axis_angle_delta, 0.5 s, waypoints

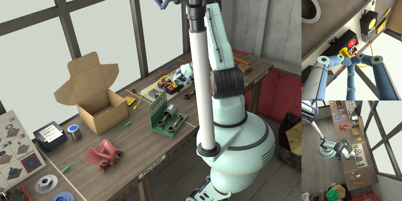R 438 -187 79, 66 34 -67, 59 31 75, 0, tips 0 -9 131, 8 1 133, -7 1 134. Base. Camera -510 840 947, 62 -53 -58, -70 -70 -11

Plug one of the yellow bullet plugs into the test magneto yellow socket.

position: 0.0 0.0 0.1; gripper: 2.7; thumb: 0.0 -1.2 0.2; index: 1.1 1.0 -0.1; middle: -1.2 1.0 -0.2
